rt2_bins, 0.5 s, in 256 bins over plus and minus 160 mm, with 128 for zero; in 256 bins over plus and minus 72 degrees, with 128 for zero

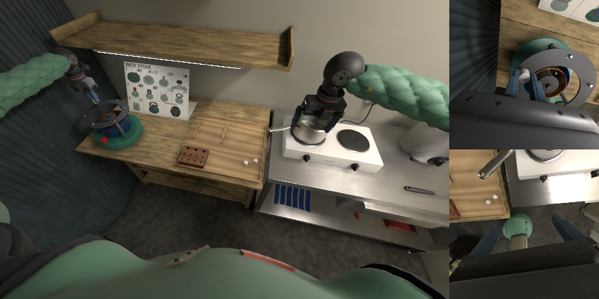R 586 -258 1125, 0 0 -100, 0 -100 0, 110. L 819 762 1004, 0 0 -100, -14 -99 0, 21. Base. Camera 137 9 1556, 60 5 -80, 9 -100 0

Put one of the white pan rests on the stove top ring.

0 128 128 128 128 128 128 0 128 126 128 128 128 128 255 128 128 128
